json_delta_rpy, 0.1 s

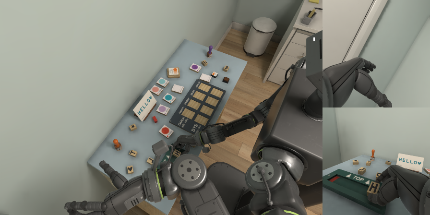R 372 128 887, 13 59 -80, 98 2 18, 16, tips 12 20 104, 12 58 105, 5 38 53, -9 36 47, -18 35 43. L 406 456 1394, 96 16 -23, 11 -97 -20, 81, tips 13 10 103, 18 -89 104, 3 -89 105, -11 -90 102, -24 -88 86. Base. Camera 219 455 1828, 31 -44 -84, -84 -54 -3

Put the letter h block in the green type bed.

{"right": {"position": {"x": 0.9, "y": -0.6, "z": -0.9}, "rotation": {"roll": -0.1, "pitch": 2.2, "yaw": 0.0}, "grip": 0.01}}
